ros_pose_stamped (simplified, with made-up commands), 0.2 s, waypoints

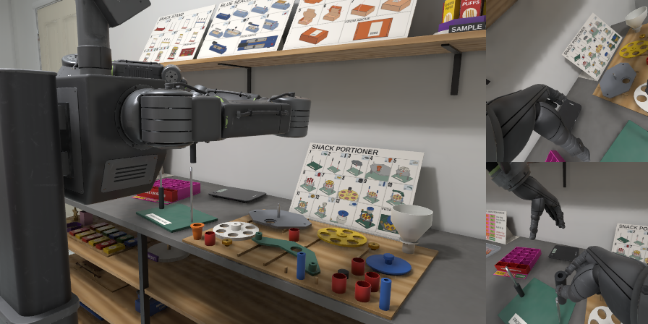R 460 146 296, 0 64 -77, 100 0 -1, 7, tips 13 25 105, 14 51 106, 6 38 53, -8 36 47, -18 35 43. L 565 228 336, 0 0 -100, -92 39 0, 81, tips 13 10 103, 18 -89 104, 3 -90 105, -11 -90 102, -24 -88 86. Base. Camera -337 -715 420, 76 63 -16, 64 -77 1
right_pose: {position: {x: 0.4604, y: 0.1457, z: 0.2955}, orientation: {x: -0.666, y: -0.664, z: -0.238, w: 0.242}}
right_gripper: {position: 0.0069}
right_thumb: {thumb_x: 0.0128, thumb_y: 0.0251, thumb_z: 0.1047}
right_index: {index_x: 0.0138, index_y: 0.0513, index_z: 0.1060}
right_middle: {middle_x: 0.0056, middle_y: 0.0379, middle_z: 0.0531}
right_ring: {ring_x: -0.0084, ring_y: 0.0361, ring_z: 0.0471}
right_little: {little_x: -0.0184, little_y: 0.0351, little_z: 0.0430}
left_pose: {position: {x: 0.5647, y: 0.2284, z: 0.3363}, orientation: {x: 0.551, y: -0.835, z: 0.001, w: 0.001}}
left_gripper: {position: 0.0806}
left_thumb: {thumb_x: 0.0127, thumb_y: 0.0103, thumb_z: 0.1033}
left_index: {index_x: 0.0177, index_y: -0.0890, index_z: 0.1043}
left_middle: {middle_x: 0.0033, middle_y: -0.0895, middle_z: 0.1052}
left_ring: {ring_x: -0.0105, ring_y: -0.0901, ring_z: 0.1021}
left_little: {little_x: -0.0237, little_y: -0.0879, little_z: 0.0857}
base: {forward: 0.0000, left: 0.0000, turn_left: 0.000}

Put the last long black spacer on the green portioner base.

right_pose: {position: {x: 0.4649, y: 0.1661, z: 0.2888}, orientation: {x: -0.666, y: -0.663, z: -0.241, w: 0.243}}
right_gripper: {position: 0.0000}
right_thumb: {thumb_x: 0.0138, thumb_y: 0.0365, thumb_z: 0.1016}
right_index: {index_x: 0.0149, index_y: 0.0402, index_z: 0.1026}
right_middle: {middle_x: 0.0055, middle_y: 0.0380, middle_z: 0.0534}
right_ring: {ring_x: -0.0085, ring_y: 0.0354, ring_z: 0.0473}
right_little: {little_x: -0.0180, little_y: 0.0349, little_z: 0.0435}
left_pose: {position: {x: 0.5647, y: 0.2282, z: 0.3358}, orientation: {x: 0.550, y: -0.835, z: 0.001, w: 0.001}}
